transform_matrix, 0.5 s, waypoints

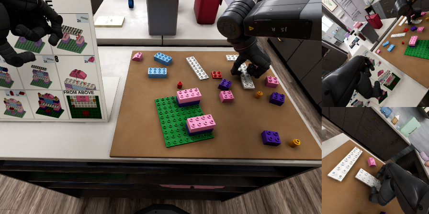R 595 -274 14, 0 0 -100, -5 -100 0, 15, tips 17 25 107, 17 67 108, 6 44 66, -10 41 58, -21 40 53. L 410 222 221, 0 0 -100, -94 34 0, 21, tips 16 -22 107, 17 -72 108, 7 -44 74, -10 -41 66, -21 -39 59. Base. Head 2 42. Camera 170 3 387, 60 2 -80, 3 -100 -1
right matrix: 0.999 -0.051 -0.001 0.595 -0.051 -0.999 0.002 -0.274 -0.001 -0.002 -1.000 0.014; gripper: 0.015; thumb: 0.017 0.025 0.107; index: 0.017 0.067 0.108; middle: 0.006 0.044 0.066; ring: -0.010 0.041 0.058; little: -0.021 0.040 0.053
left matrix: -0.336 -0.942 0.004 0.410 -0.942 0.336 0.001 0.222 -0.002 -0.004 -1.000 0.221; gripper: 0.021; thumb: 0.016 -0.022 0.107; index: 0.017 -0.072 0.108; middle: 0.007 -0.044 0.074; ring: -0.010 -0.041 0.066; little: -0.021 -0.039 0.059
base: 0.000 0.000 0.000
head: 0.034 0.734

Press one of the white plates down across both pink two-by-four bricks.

right matrix: 0.997 0.074 -0.003 0.522 0.074 -0.997 0.000 -0.196 -0.003 0.000 -1.000 0.054; gripper: 0.001; thumb: 0.018 0.037 0.103; index: 0.019 0.056 0.103; middle: 0.006 0.045 0.063; ring: -0.010 0.042 0.057
left matrix: -0.336 -0.942 0.005 0.409 -0.942 0.336 0.000 0.222 -0.002 -0.005 -1.000 0.221; gripper: 0.020; thumb: 0.017 -0.022 0.107
head: 0.048 0.735
